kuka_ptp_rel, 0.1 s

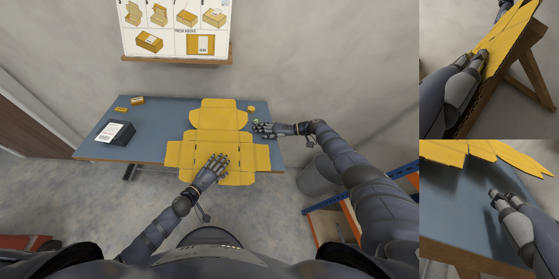R joints 47 39 -44 40 118 -73 -97, 602 -319 819, 11 33 -94, 30 89 35, 29, tips 55 104 74, 27 143 97, 4 153 102, -18 145 97, -40 121 88. L joints -12 16 -38 105 -35 -8 21, 422 -20 792, 67 -24 -70, -44 63 -64, 28, tips 55 -105 73, 27 -144 96, 5 -151 104, -18 -145 98, -40 -124 85. Torso joints 727. Base. Head 0 52. Camera 124 0 1431, 62 0 -79, 0 -100 0

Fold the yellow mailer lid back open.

R: PTP_REL {A1 -0.04, A2 0.05, A3 0.00, A4 0.13, A5 0.00, A6 0.05, A7 0.06}
R: GRIP(29.0)
L: PTP_REL {A1 -1.23, A2 -1.33, A3 1.83, A4 -0.93, A5 -1.74, A6 3.25, A7 -0.61}
L: GRIP(29.3)
L: SET_thumb({thumb_x -1.6, thumb_y -0.6, thumb_z 1.4})
